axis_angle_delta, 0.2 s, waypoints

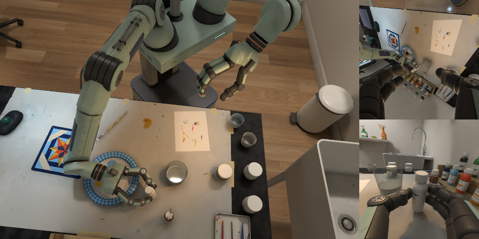R 599 -631 814, 83 52 -20, 53 -85 2, 25, tips 0 -24 176, 15 24 178, -15 24 178. L 522 -291 1074, -5 -63 -77, 46 67 -58, 80, tips 0 52 177, 15 -50 178, -15 -51 178. Camera 766 -688 1693, -33 34 -88, 64 77 6

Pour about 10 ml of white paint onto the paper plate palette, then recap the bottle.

right position: 0.1 0.0 -1.1; rotation: -0.72 0.69 0.00 4.0; gripper: 1.1; thumb: 0.0 3.0 -1.4; index: 0.0 -2.5 -1.0; middle: 0.0 -2.5 -0.9
left position: 0.0 0.0 0.0; thumb: 0.0 0.0 0.0; index: 0.0 0.1 0.1; middle: 0.0 0.0 0.0
